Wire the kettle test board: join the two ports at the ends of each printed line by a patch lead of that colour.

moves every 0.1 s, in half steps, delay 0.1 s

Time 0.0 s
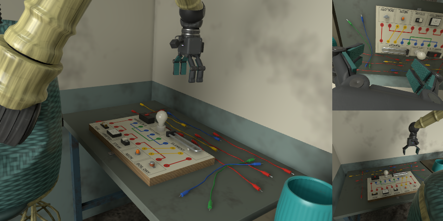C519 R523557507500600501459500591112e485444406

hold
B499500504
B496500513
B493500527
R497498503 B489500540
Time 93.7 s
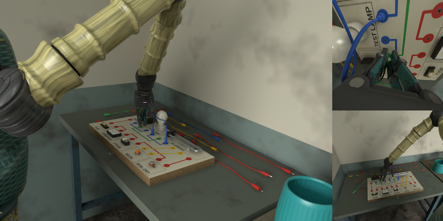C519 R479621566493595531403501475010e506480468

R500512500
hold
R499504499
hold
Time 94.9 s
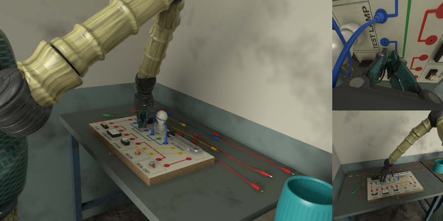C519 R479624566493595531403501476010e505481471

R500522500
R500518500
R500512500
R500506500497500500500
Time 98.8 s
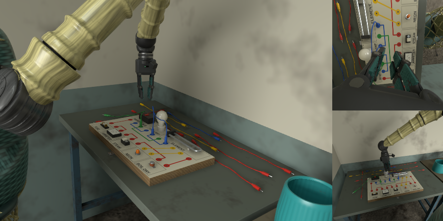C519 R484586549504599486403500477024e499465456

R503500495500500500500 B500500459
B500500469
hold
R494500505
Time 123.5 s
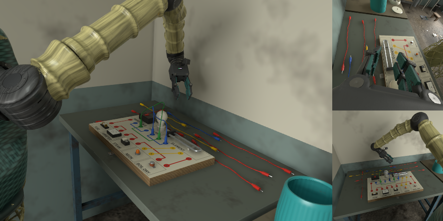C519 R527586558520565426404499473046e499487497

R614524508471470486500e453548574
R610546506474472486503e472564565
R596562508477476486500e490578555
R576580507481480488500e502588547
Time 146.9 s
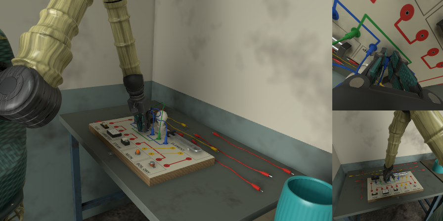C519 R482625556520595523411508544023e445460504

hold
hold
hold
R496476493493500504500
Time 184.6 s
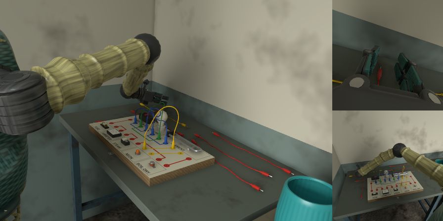C519 R501622651578532554557500418050e483537523

R503500500500498500500
hold
hold
hold
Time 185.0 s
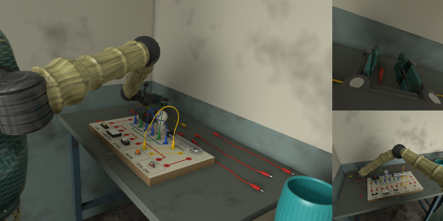C519 R501623651577531555558500418050e483538524

hold
hold
R500500497
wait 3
R496512498500498500487
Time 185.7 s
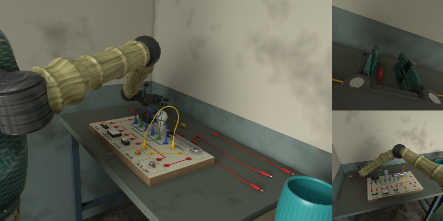C519 R501623651577531555558500418050e483538523

R489526497500496500475
R486538496500494500500
R489540497e500524503
R493534498500498500500e503526500
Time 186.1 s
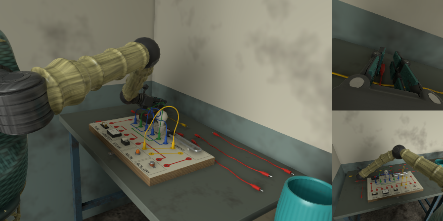C519 R499628650576531557560500420025e483540524

R497526500
R500514500
R499508499500498500500
hold
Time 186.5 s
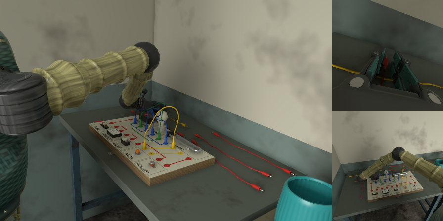C519 R499633650576531558561500420025e483544525

R500508500
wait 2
R500506500
R500506500499500501490
R500504500499500501490
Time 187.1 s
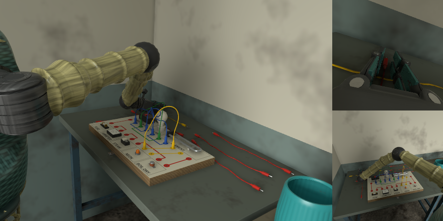C519 R499633650575530558561500421025e483543525

R500504500499500501490
R500504500499500501493
R500504500499500501494
R500504500500500500494
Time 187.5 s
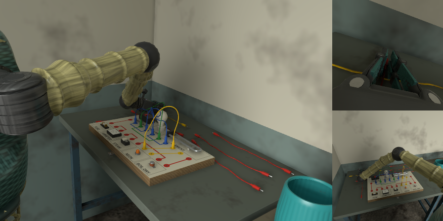C519 R499633650575531558561500421011e483543525

R500500500500500500495
R499482499499500501495
R495458491496502504500
R483438469491506511500e520438480
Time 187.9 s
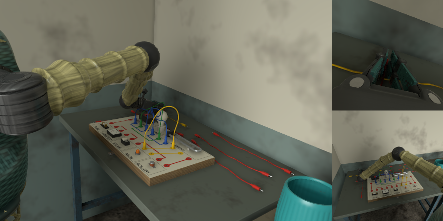C519 R499632650575531558561500421010e483542524

R469432444488512519500e531430469
R459436424483516526500e535422461
R452444414479518530500e535428458
R448446409478520533500e535436455
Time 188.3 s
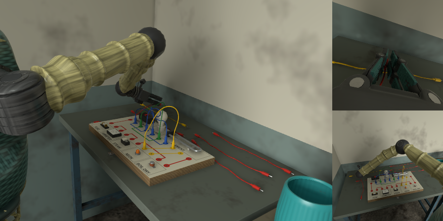C519 R493619639574545550555501417010e489527518

R447448408480520534500e537444454
R446446406480520534500e538452453
R446444406481520536500e539458451
R446446406482520537500e538464450
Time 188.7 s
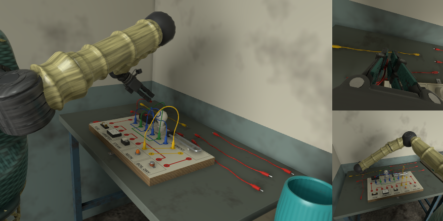C519 R481608620566568533544501410010e497515508

R446446406482520537500e540470448
R447446408485520537500e541476447
R448448407487520539500e546482443
R452454401486522542500e554494438
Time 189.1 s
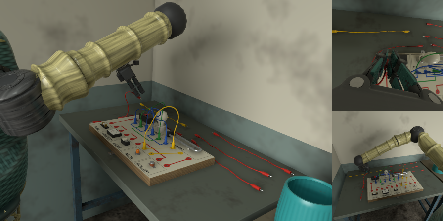C519 R470596600549586517531501405010e505508496

R459466394486522545500e565508428
R476490390487524549500e578526414
R495514386490526552500e589546399
R514540393493524549500e592566390
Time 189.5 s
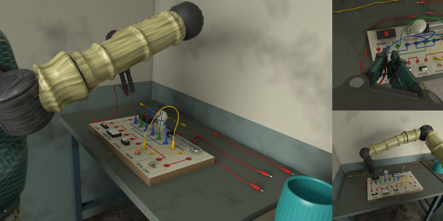C519 R461589578521598504515501401010e518508481

R529558401495522545500e588578386
R538568410496520544500e580584380
R539570417499518541500e567584380
R531572429499516535500e553578394
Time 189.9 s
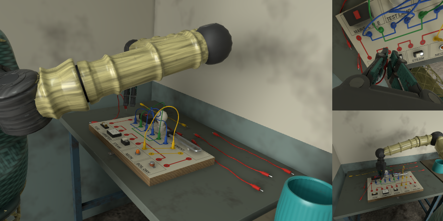C519 R466600557488599501499501400010e537523457

R521570446500514527500e534562421
R505564469501508516500e516542461
R492550488e506528492
R492530497
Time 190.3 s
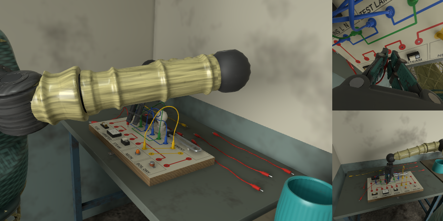C519 R471615546468595504489500401010e544537440

hold
R500500500500500500500
hold
hold
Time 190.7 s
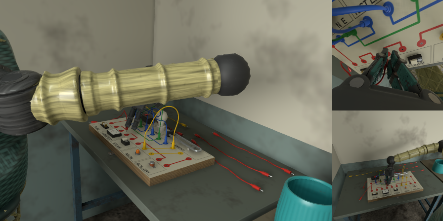C519 R470619545468595504489500401010e545538440

hold
hold
hold
R497500500
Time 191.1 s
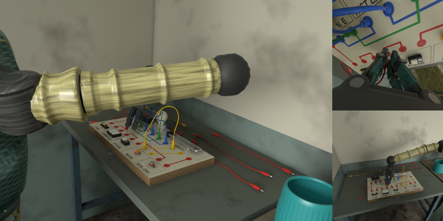C519 R470619545468595504489500401010e545538440

hold
hold
R499498501
hold
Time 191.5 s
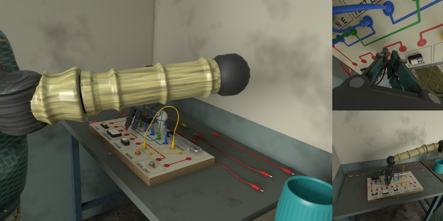C519 R470619545468595504489500401010e545538440

hold
hold
R500508500
R500516500
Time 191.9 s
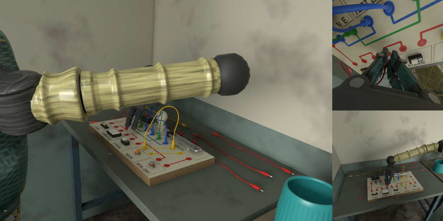C519 R470619546468595504489500401010e544538440

R497516500
R497514500
R499512501
R500510500
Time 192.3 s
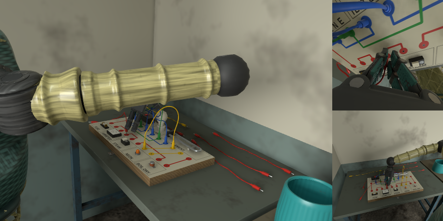C519 R469622545468595503489500401010e544539441

R500506500
hold
hold
R499506501
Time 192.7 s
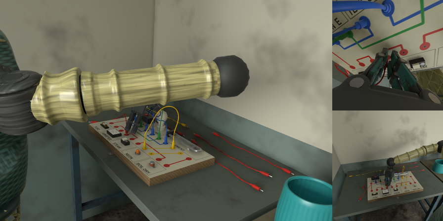C519 R470623545468595504489500401010e544540441

R499512501
R499516501500500497500
R499516501
R499518501499500496500
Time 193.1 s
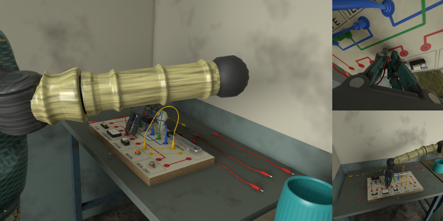C519 R469625545468595503489500401010e544540442

R499520501
R499518501
R499518501500502497500
R500512500e500510503
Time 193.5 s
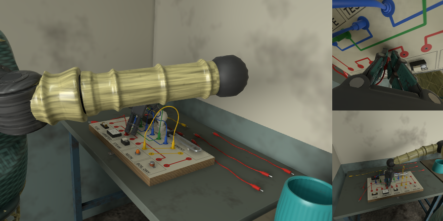C519 R469625545469595503490500401010e544540442

R500506500500502500500
R500502500
R500500500500500500513
R499498501
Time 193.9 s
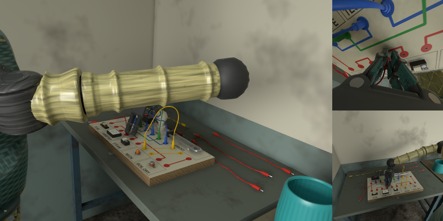C519 R469625545468595504489500401010e545541441

hold
hold
hold
hold
R510482499499500493500
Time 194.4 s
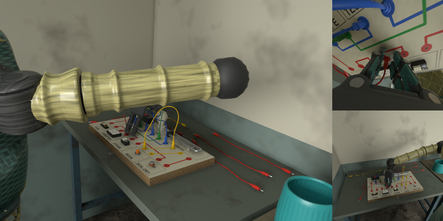C519 R469625545468595504489500401024e545541441

R520464498498502486500
R524446503498506477500
R522438504499512474500e490450507
R518440508499516474500e488454511
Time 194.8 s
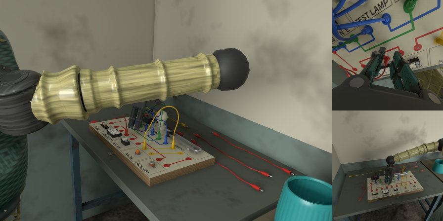C519 R474617546480598503486501401024e544535441

R512450508497518479500
R504472504
R500490503499504496500
hold
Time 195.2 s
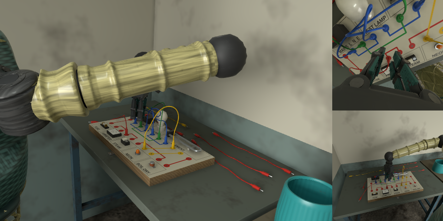C519 R476608547491600503477501403024e542527443

hold
R488488511500516494500
R478474520501534486500
R466466528500550482500e470454556
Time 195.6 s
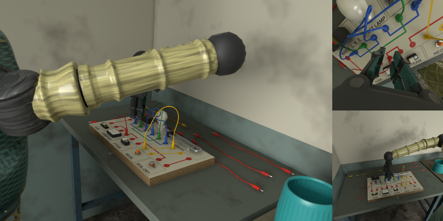C519 R475607548495600504468502405024e541525445

R461466532497560479504e461452573
R461474535496564477500
R461484535493564477504
R460492533490566480500e435458596
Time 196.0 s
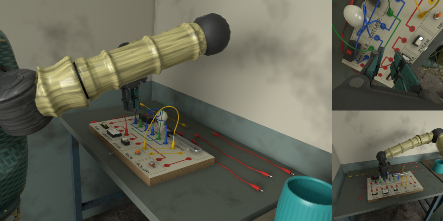C519 R467601555511599500432508427030e532515460

R458494535488568481504e434470594
R460500533487566482500e431478591
R460500533484566485503e432486585
R457500533482566486500e435494580
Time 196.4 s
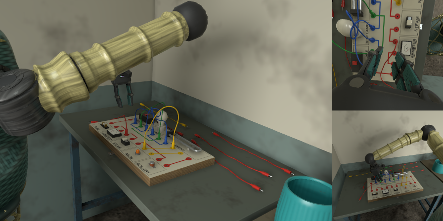C519 R459600562520596482407514467037e519507480

R459500532481566488503e439502573
R459502532481566490500e447512566
R459500532481566493504e453518558
R459502532479566497500e461522549
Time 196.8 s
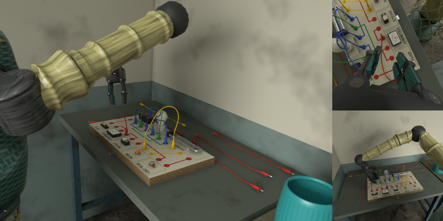C519 R450600569513590459403520513044e506507496

R459500532477566499503e468526542
R459500532479566500500e478530533
R459500532481566503503e489530523
R459502532481568506500e498532515
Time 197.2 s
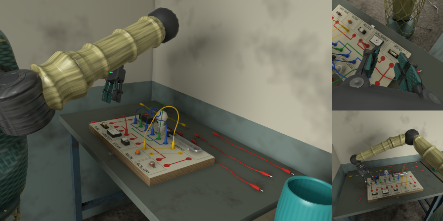C519 R441600576489582445420526554051e498513506

R457502533481568509503e507532507
R457502533482566510500e516532499
R457502533485566513503e526530490
R458506535486568515500e533532483
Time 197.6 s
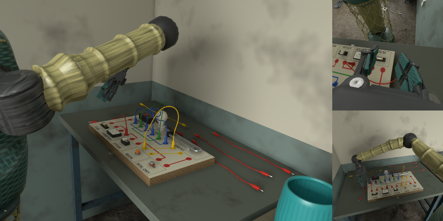C519 R431600583456573447453532582057e499519508

R458516535488568516500e540532475
R458532535491570516500e546536470
R460546533492568518500e549542467
R464560532495566518500e549550467
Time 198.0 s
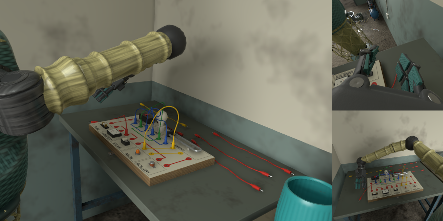C519 R422605591427562471494537593058e505526504

R466570531496562517503e544560471
R470568524499550514500
R479554516501538510500
R490530509503522506500
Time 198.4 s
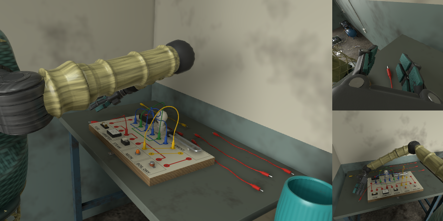C519 R416619598415552500526541587061e513538500

hold
hold
hold
hold
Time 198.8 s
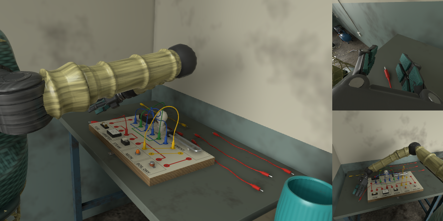C519 R415621598414551506531541586061e515541498

R500504497509492498494
R503510495516482497484
R506516492523472496500
R509518492529464496486
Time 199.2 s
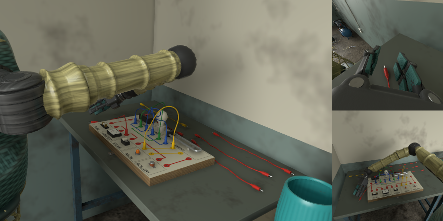C519 R416623598415552503524534591044e515542498

R509520492534460499500
R509524489534458502492e497548508
R510526491532460503500
R507526493525468504500
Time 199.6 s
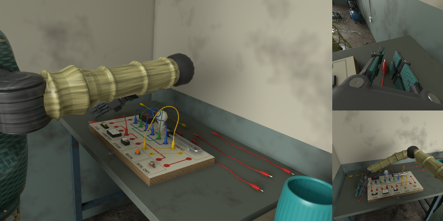C519 R418628596416553491495510599026e514549500

R502528496515480502500
R500530497
R500518500501498501500
hold
